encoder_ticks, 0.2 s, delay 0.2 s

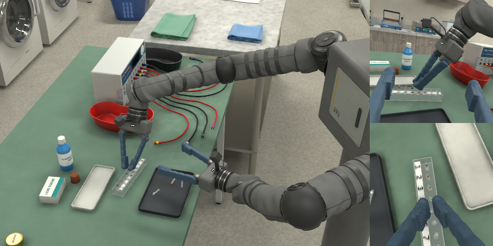R joints 62 36 -54 68 102 -85 -8, 715 -233 48, 30 40 -87, 80 -60 0, 5. L joints 89 18 -127 105 -26 -63 -28, 584 -124 139, 67 -74 -1, -74 -67 0, 110. Camera 819 1003 1130, -19 -78 -60, -97 24 -2
2755,2456,1429,2817,3212,1082,1962,5,3056,2251,606,3246,1749,1331,1734,110

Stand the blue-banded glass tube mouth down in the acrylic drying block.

2751,2455,1429,2814,3208,1088,1958,6,3056,2251,606,3246,1749,1331,1734,110
